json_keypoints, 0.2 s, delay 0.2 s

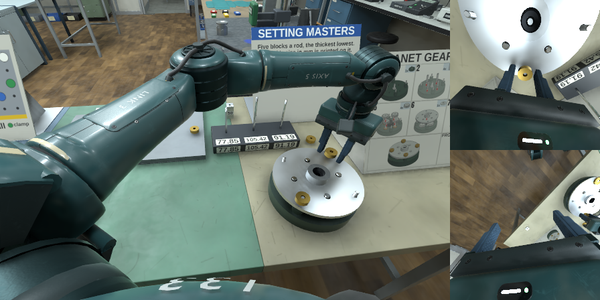R 382 -291 334, 0 0 -100, 0 100 0, 110. L 556 10 81, 2 1 -100, 27 96 1, 39. Base. Head 30 43. Camera 101 42 443, 63 37 -69, 51 -86 0
{"right": {"points": [382.1, -291.4, 454.4, 382.1, -356.3, 334.4, 382.1, -226.3, 334.4]}, "left": {"points": [553.8, 9.3, 201.4, 564.1, 38.5, 81.8, 548.1, -18.0, 81.1]}, "base": [0.0, 0.0, 0.000], "head": [0.532, 0.756]}

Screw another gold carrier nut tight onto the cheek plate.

{"right": {"points": [382.1, -291.2, 454.4, 382.1, -356.2, 334.3, 382.1, -226.2, 334.4]}, "left": {"points": [554.3, 9.0, 201.5, 538.7, 34.0, 81.5, 573.7, -13.3, 81.5]}, "base": [-0.1, 0.1, 0.000], "head": [0.531, 0.755]}
